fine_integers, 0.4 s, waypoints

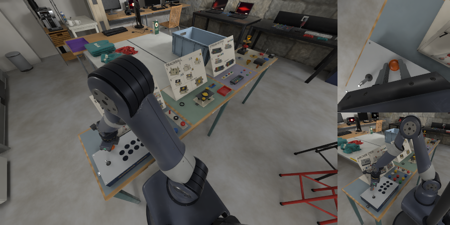R 422 247 73, 18 25 -95, 81 -59 0, 28. Camera 7 115 711, 55 -33 -77, -51 -86 0
42219,24734,7321,-26448,-13501,-4151,2810

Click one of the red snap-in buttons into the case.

41890,21282,9699,-27066,-12481,-4230,2809
